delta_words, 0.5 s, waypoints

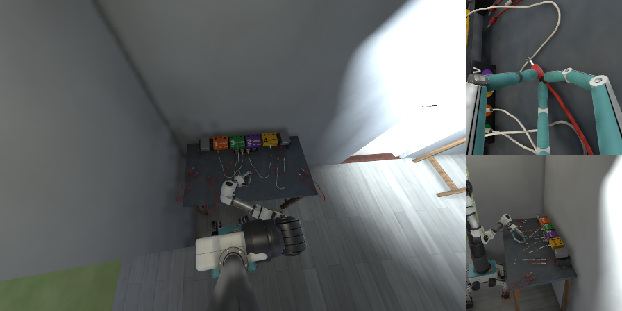R 125 1158 446, 56 62 56, -44 79 -44, 9, tips 0 -18 199, 8 2 197, -7 2 197. Base. Camera 1188, 0 88 47, 100 0 0

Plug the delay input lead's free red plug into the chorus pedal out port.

R right 20 up 99 away 29 tipnear 3 ccw 11 tipleft 2 close 1i486499495m515498494 B500500500
